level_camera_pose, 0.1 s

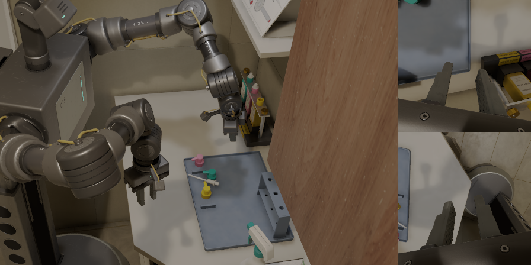R -76 1053 897, 0 100 0, -79 0 -61, 28. L 188 1166 1294, 18 95 26, 7 -27 96, 33. Base. Camera 1327, 4 67 74, 100 -6 0
R481763474500600500421500439028 L547791573518595526507473596033 B500500500

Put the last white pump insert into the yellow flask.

L542800560503599515527485595033
